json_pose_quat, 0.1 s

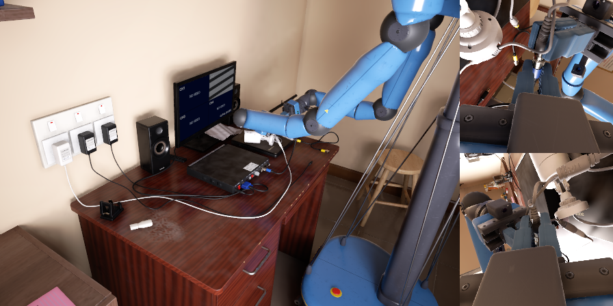R 525 -40 122, 34 86 -38, -9 -37 -93, 12. L 488 -16 122, -39 -84 -36, -9 -36 93, 12. Base. Camera -55 1230 708, 48 -74 -48, -83 -56 3
{"right": {"position": [0.525, -0.040, 0.122], "rotation": [0.547, -0.818, 0.134, -0.116], "gripper": 0.012}, "left": {"position": [0.488, -0.016, 0.122], "rotation": [0.546, 0.812, -0.152, -0.141], "gripper": 0.012}, "base": [0.000, 0.000, 0.000]}

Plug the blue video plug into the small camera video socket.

{"right": {"position": [0.524, -0.039, 0.122], "rotation": [0.546, -0.820, 0.134, -0.112], "gripper": 0.000}, "left": {"position": [0.493, -0.019, 0.122], "rotation": [0.543, 0.815, -0.152, -0.138], "gripper": 0.000}}
